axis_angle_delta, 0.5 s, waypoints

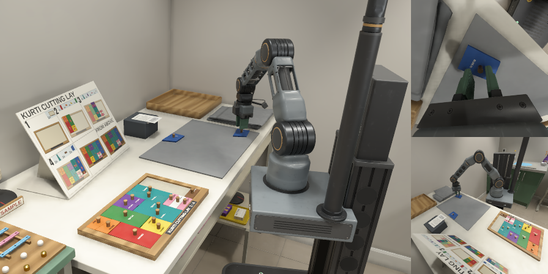R 220 -452 49, 0 1 -100, -46 89 1, 25. Base. Camera 255 1140 651, 7 -92 -39, -99 -10 5

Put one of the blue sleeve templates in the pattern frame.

position: -0.1 0.1 -1.8; rotation: -0.92 -0.40 0.02 0.5
